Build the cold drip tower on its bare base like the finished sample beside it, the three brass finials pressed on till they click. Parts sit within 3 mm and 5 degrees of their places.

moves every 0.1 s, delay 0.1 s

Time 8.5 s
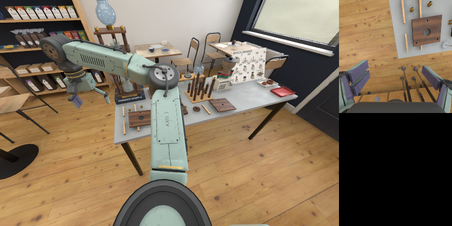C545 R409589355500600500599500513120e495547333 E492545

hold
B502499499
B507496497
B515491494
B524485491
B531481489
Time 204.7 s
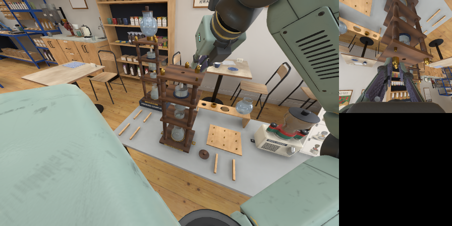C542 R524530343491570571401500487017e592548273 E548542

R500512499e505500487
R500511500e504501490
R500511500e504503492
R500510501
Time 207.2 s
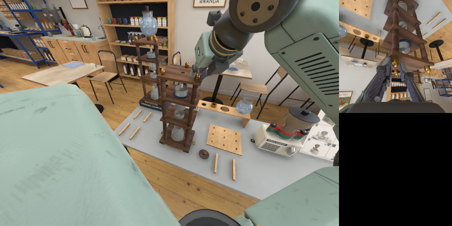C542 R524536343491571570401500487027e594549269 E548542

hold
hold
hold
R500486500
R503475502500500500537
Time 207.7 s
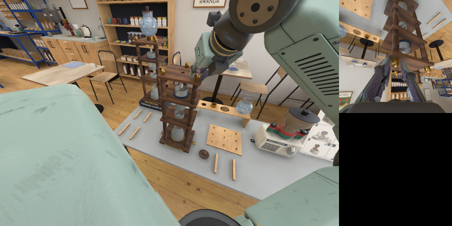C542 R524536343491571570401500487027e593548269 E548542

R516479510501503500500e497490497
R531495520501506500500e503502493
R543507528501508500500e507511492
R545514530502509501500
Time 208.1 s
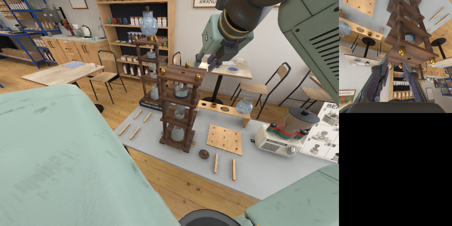C542 R532530348495570571400500492044e593547268 E548542

R545517529502509500500
R545520528502509500500
R540528525502508500500
R536537523502507500500e509526492
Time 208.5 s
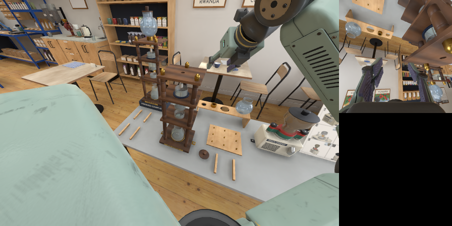C542 R551538360503569573400500504064e597556266 E548542

R530543522501506499500
R527544523501506499500
R522545526501506500500
R518545528501506500500
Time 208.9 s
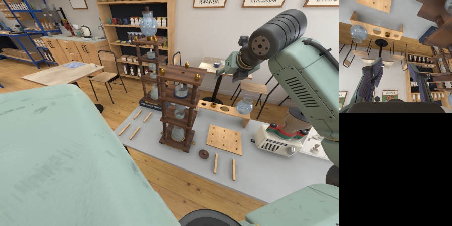C542 R562553368509568573401500512064e599565265 E548542

R514545530501506500500
R512544532502506499500
R512545534502505499500e497519512
R512544533501505500500
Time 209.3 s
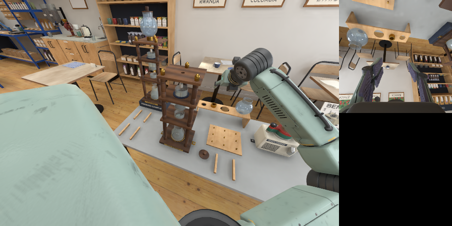C542 R569571381515567573402500520064e599575268 E548542

R512544533501506500500
R511544533501506500500
R511544533501506499500
R512545534502506500500
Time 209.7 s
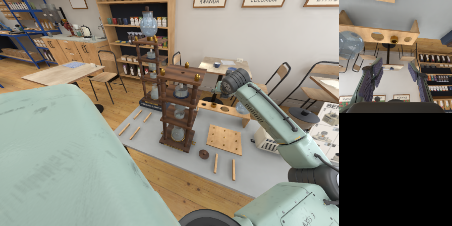C542 R574589394521566572404500528064e597583274 E548542

R511544533502506500500
R511543532501505500500
R509536527501504499500
R506526519501504499500
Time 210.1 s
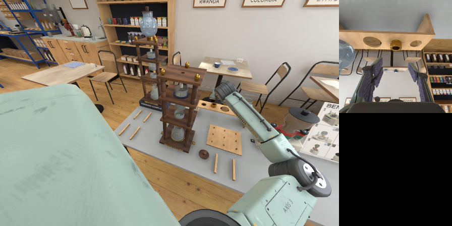C542 R579610409527565571407500536064e591593284 E548542

R503513510
hold
hold
hold
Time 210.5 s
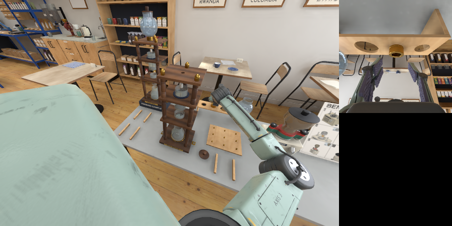C542 R581615413530564570408501539064e590594286 E548542

hold
R499507501
R499514501
R499518500
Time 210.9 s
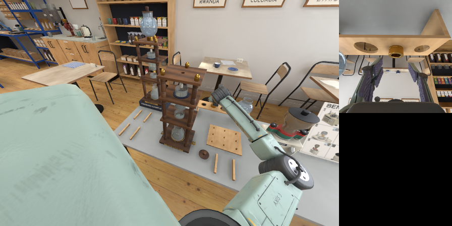C542 R580617413530564571408501538064e590596286 E548542

R500514499
R499508499
R499502500500500501469
R500500501
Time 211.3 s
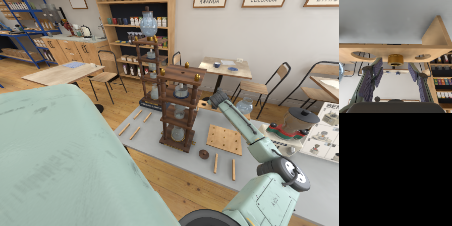C542 R580621413530564571408501538064e590598285 E548542

hold
R500501500
hold
hold
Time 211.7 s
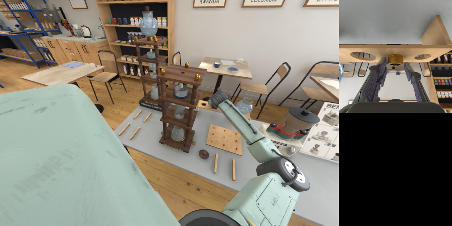C542 R580621413529565571408500538040e589598285 E548542

hold
R500493500
R500486500500500500493
R500476500
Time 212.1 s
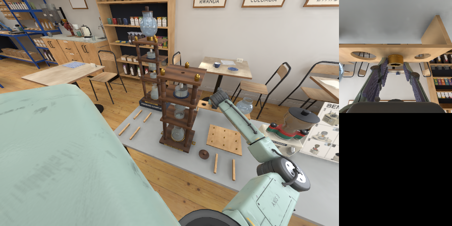C542 R580620413529565570408500538039e589597285 E548542

R499470499
R495463496500499500504
R491457493500497499500
R487454489500496499500
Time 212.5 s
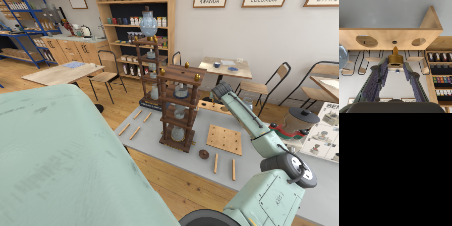C542 R578605412528564571407500537039e591589286 E548542

R484452487500496500500
R482451487500496500500e502473498
R482451487500496500500e502471498
R483452486500496500500
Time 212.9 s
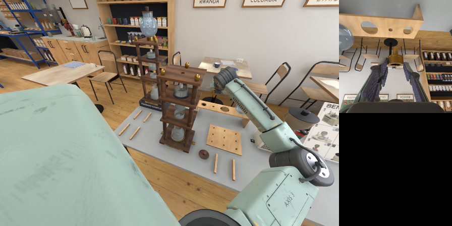C542 R572588407525564572405501532039e592582285 E548542

R483450485500496500500
R483451486500496500500
R481450486500495500500
R480452485500495500500
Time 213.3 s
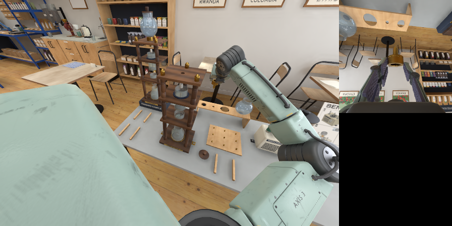C542 R564565400520564574403500525039e591568285 E548542

R479453484500495500500
R476458481500494501500
R472460478500493500500e496478497
R469464476500492500500e496479496
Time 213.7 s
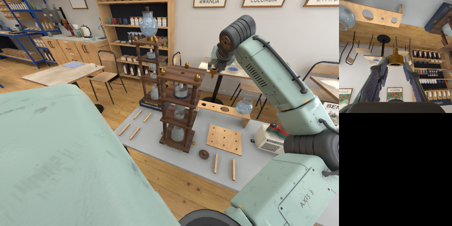C542 R556549393514565575402500518039e590561286 E548542

R469464475500492500500
R469465475500492500500
R467465474500492500500
R465470473500492500500
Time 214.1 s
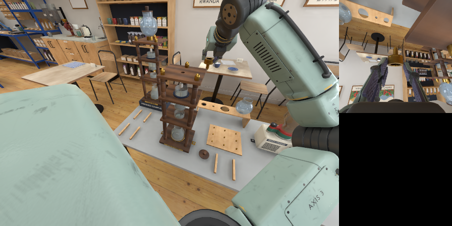C542 R541532382505565576400500506039e587550285 E548542

R463475471500491500500
R461484469500490500500e496489499
R461492469500490500500e498493499
R468497475500492500500e498496500
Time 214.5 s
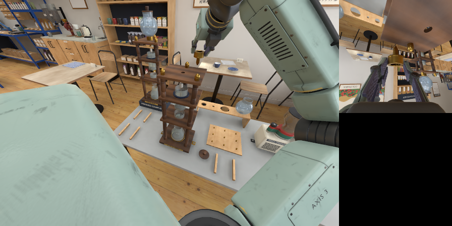C542 R527525371496564576400501494039e585546285 E548542

R477499482500494501500
R488500491
R495500496
R498500499499499500500
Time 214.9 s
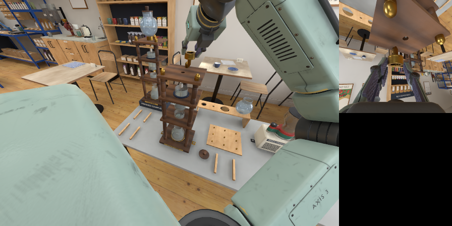C542 R519524364490564576401500488039e584545285 E548542

hold
R500500500
hold
hold
R493499494
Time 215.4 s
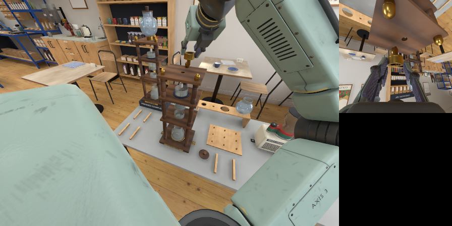C542 R519524364490565575401500487039e584545285 E548542

R486500489
R485503489
R490507492
R496510497500500500500
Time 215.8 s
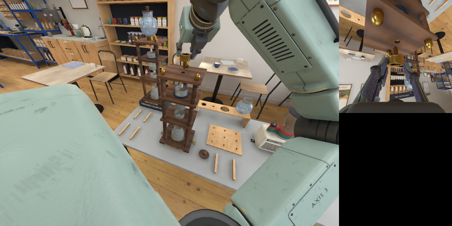C542 R514525361490565576401500487039e583544286 E548542

R499512499
R500512500
R500512500
R500512500
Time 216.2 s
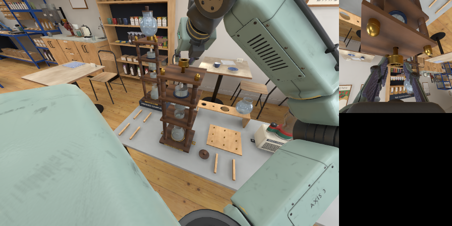C542 R513531360490565576401500487039e585547286 E548542

R500512500
R500512500
R500511500
R500507499
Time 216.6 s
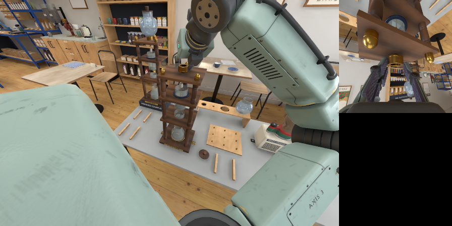C542 R513536360490565576401500487039e586550286 E548542

hold
hold
hold
R500501500500500500515
hold
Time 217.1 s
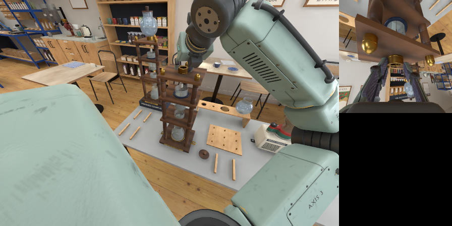C542 R513536360490565576401500487039e586551286 E548542

hold
hold
hold
hold
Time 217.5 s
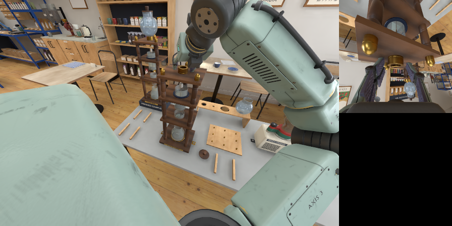C542 R513536360490565576401500487054e587551286 E548542

R501487500
R503475501501502503524e496486498
R511478502504506511500e504499493
R520490504507511520500
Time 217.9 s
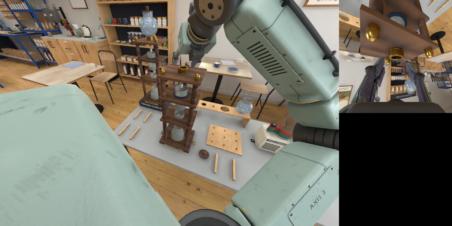C542 R515530360489562577401494490059e587548285 E548542

R528500506509514527500
R530503507510516529500
R530504507509517530500
R530504506509518530500
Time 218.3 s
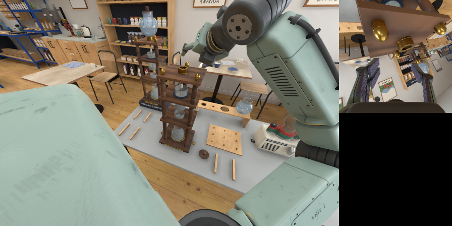C542 R527530363485546587411456508078e593565280 E548542

R530506507508519530500
R530507507508519529500
R529507507507519529500
R529508506507520530500
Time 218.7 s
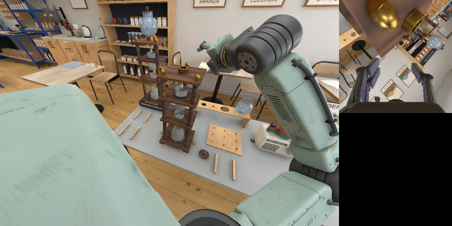C542 R539533366493531595441422521078e596580276 E548542

R528509507506520529500
R528510507506520529500
R527510507506520529500
R525511507506520529500
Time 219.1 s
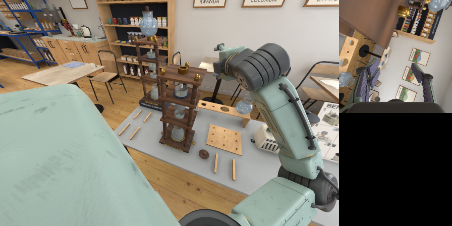C542 R551536368509523597485404524078e595591277 E548542

R524513507506521530500
R523514508506520530500
R523514507506519530500
R522514507506519530500
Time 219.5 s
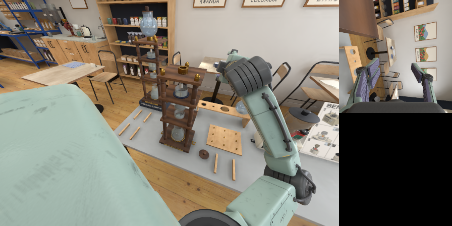C542 R560542371526523594531406514078e590599283 E548542

R522515508507518531500
R521517509507518532500
R520518509506517532500
R519517508506516531500
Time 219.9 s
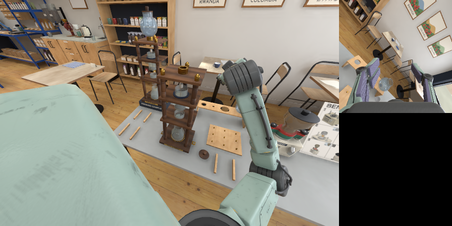C542 R569549375538529588570429493078e584606289 E548542

R520517508506516531500
R520517508505516531500
R520517509505516532500
R520517509505516531500
